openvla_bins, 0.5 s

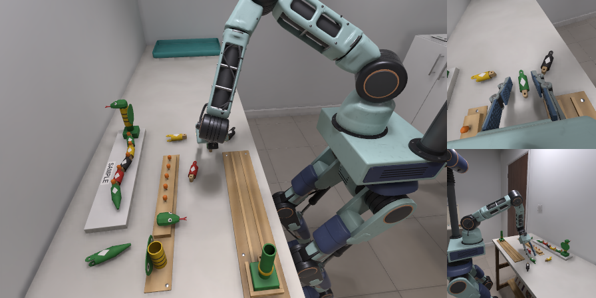R -50 -47 895, -9 2 100, 99 -9 9, 52. Base. Camera 589, -1 -77 -63

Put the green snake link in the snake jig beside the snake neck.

128 136 133 127 129 132 96 128 128 128
